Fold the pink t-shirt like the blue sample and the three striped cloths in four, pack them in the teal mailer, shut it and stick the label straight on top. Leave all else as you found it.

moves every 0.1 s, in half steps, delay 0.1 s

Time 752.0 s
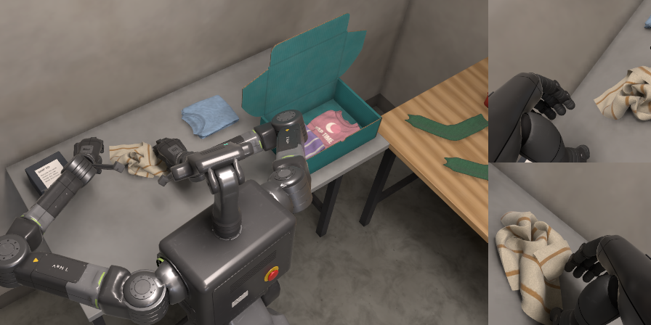C553 R446884536476592530443461573050t515514624i521579625m504579625r488579622l473581609e545836532 L400858518498595530506530405050t515486624i521421625m504421625r488420621l472419609e377809409

R524504484 L501536582508504501500
R523506481501496498500 L499536577508506501500
R522506483499496497500 L498538573508506501500
R521506485499494497500 L497532561506504500500
R518506488 L499526549506502500500
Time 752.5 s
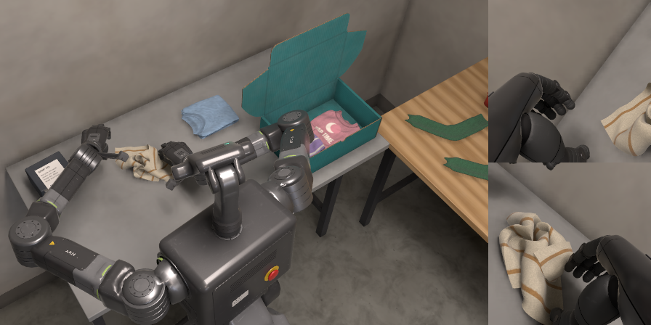C553 R451884532475593529440462570050t515514624i521579625m504579625r488579622l473581609e550835532 L401868540500593536502536407050t515486624i521421625m504421625r488420621l472419609e384815425

R513506488 L497516533
L499510519
R505504493t499493501 L499504508502502501500
hold
hold
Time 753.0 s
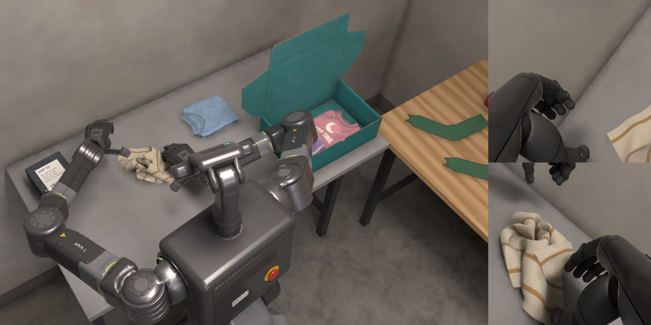C553 R452884531475593528439462570049t515515625i521579625m504579625r488579622l473581609e551835532 L401870545500593538500538407050t515486624i521421625m504421625r488420621l472419609e388817429

R503506497
hold
Rt500492500 L503500499
L506502502500504500500e504486510
L511504509497508501500e511476520
L519506516497514501500e518476529
R503506497500498500500 L528510522496520500500e525498534
